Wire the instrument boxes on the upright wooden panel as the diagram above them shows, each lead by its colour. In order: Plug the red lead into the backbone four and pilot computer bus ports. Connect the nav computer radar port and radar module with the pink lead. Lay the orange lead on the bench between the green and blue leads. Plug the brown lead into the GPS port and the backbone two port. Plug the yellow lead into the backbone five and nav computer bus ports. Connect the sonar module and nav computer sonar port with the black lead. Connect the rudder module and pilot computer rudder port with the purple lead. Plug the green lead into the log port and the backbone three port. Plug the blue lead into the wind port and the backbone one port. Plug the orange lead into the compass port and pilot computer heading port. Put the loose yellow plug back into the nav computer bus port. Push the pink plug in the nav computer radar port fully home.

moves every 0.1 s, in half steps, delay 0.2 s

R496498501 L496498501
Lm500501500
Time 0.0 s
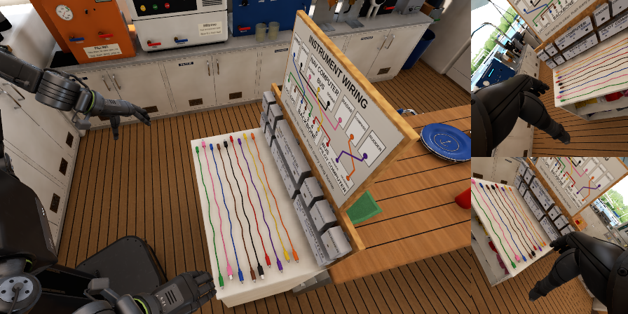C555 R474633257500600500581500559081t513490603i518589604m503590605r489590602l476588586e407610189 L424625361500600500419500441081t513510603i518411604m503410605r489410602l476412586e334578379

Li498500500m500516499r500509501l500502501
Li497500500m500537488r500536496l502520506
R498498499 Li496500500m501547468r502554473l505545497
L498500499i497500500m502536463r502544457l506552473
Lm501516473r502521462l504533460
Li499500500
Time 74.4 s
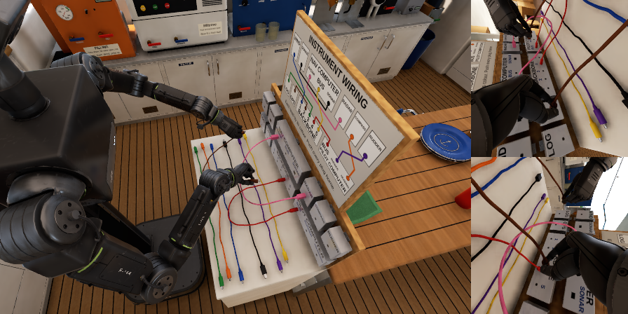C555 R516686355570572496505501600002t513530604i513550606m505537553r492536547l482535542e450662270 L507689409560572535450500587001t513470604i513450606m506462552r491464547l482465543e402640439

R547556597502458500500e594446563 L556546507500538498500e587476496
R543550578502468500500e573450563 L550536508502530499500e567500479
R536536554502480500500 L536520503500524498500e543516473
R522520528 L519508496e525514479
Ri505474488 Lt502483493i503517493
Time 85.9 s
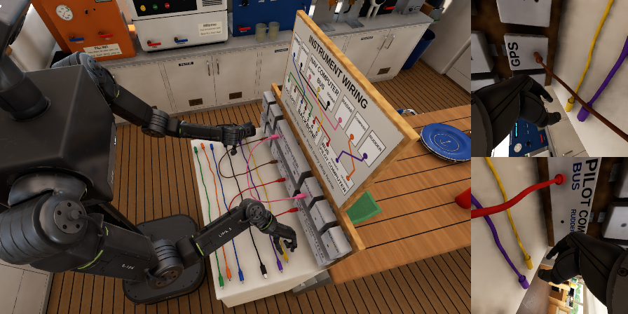C555 R542702293516572432597499523014t513521605i512558605m506537562r492534556l482533550e450663276 L512702425484572568403500477013t513479604i513443605m506463562r491466555l482468550e422661400

hold
hold
R500498500
L498498501
hold
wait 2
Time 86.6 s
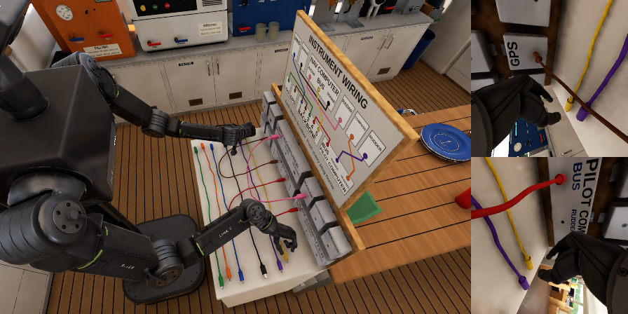C555 R543702293516572432597499523014t513521605i512558605m506537562r492534556l482533550e450663276 L512702425484572568403500477013t513479604i513443605m506463562r491466555l482468550e422661400

R496524501500504502500 L499524498
R494548501500508502500 L499546498
R494556501500508502500 L497556497
R494546501 L499544498
R496526499 L498526500
L498510500
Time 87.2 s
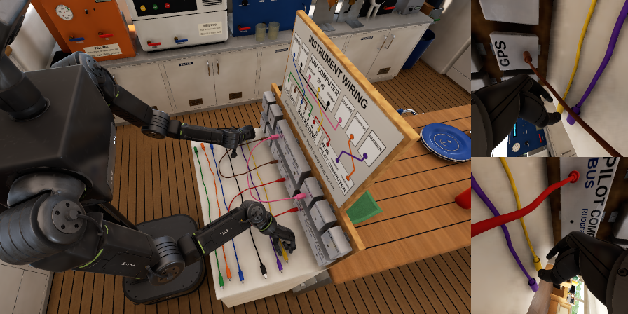C555 R542709293513572431598500519014t513521605i512558605m506537562r492534556l482533550e451662279 L512709424484572568403500477013t513479604i513443605m506463562r491466555l482468550e423661398

hold
hold
Ri500499500 Lt501499500
Rt500503500i500498500 Lt501493499i501506499m500500499r500500499
Rt500505500i500495500 Lt502485496i502514496m500500497r500500497l501499498
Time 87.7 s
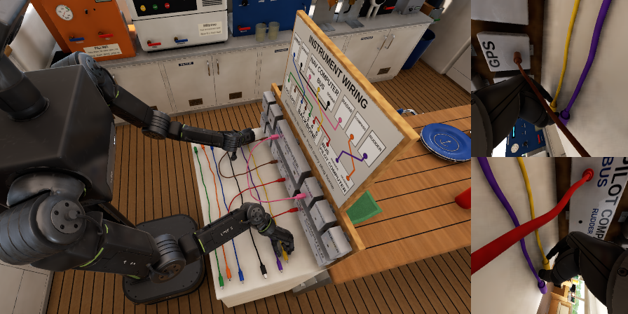C555 R542711293513572432598501519013t512522605i512558605m506537562r492534556l482533550e451662279 L512711424484572568403500477013t512478604i513442605m506463562r491466555l482468550e424661398

Lt503477492i504522492
Rt501505500i501494500 Lt502481493i503519493m500500497
Rt501505500i501494500 Lm500500497r500500498l500500498
Ri501494500 Li502518493r500500498
Rt500505500i501493500 Lt503482493i503518493m500500497r500500498l500500498
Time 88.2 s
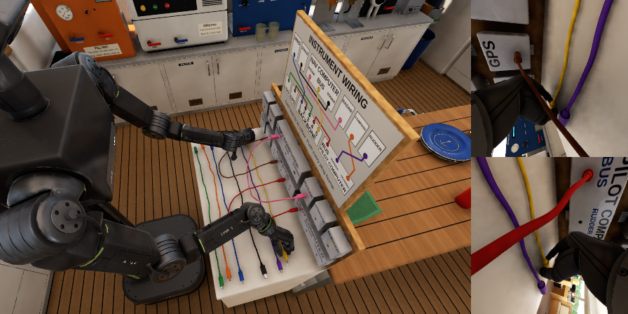C555 R542711293513572432598500519006t512527605i513554606m506537562r492534556l482533550e451662279 L512711424484572568403500477001t513470603i514449604m506463559r492466553l482467548e424661398

Rt500504499i501493498 Li503519492r500500498l500499498
Rt501512495i502485494m500500498r500500498l501500499
Rt502520491i504477489m500500497l501500498 Lm500500498r500500498l500499498
R498500500t503523489i505476488r500500497 L497502497
R498488500i504477489m500500497l501500498 L497490497
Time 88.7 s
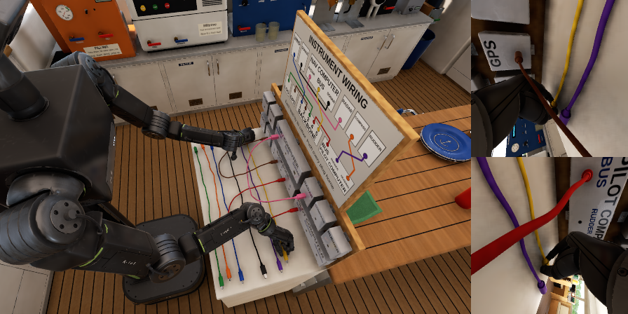C555 R542711293513572432598500519003t512529605i513551606m506537562r492534555l482533550e451662279 L512711425484572568403501477001t513470603i516449604m506463555r492466550l482466545e424661398

R496470501t503522490m500500497r500500498l500500498 L497470497t504481492i501519492m500499499r500499499l500499499
R490434500t503519493i503480492r500500498 L491436496
R476408498t502512496i501487495m500500497r500500498l500500498 L478408489t503488496i499512496m500499499r500499499e474508506
R447408491500496500500t502511497i500488496r500500498 L447408481500504500500t502490497i501510497r500499499e444520495
R415428484500492500500t503514495i501485494m500500498r500500498l500501498 L415426476500506500500t502487496i502512496e413530477
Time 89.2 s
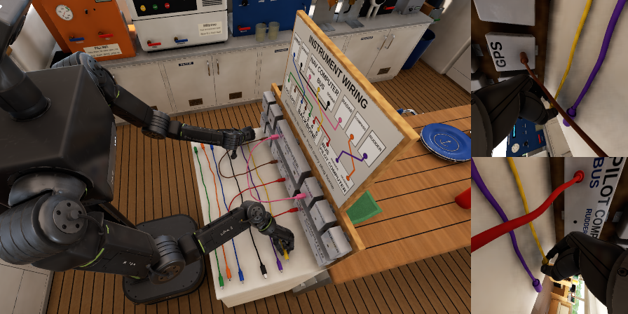C555 R542707293513572432598501519001t512530604i515551606m506537557r492534552l482533547e450663278 L512707424484572568403500477001t513470603i514449604m506462553r492465548l482465543e422661399

R390452478500486500500t503517494i502483494m500500498r500500498 L389452474500512502500t502485494i503515494r500499499e387530475
R378470475500482500500t503519492i503481492m500500498r500500498l500501498e392518437 L377468471501516502500t501483493i503517493e372526469
R373482472498476500500t503521491i503479491m500501498r500501498e374512441 L372482469501522502500t501481492i504519492e359516469
R373490472498472500500t504523490i504477489l500501499e358504450 L372488469502526500500e350502473
R374494470498466500500e358488433 L369494471502532500500t501481492i500521491e342484497
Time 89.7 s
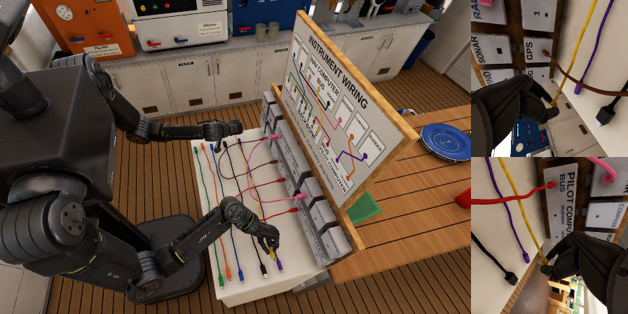C555 R522692290519573434596500528001t513530604i515551606m506537554r492534549l482534544e429667265 L493692419490573568401500485002t515469604i514449604m506462552r492464547l481465543e397667395

R374496470498462501500r499501499 L369496471502536500500t505482492i492519490
R372498469498458501500 L369500471502538500500t506485494i492515493
R377496475498458501500 L378496467502538500500t508484493i499520491
R401474501498462501500 L421476461500534500500
R432450535498468501500 L474452453500528502500t506481492
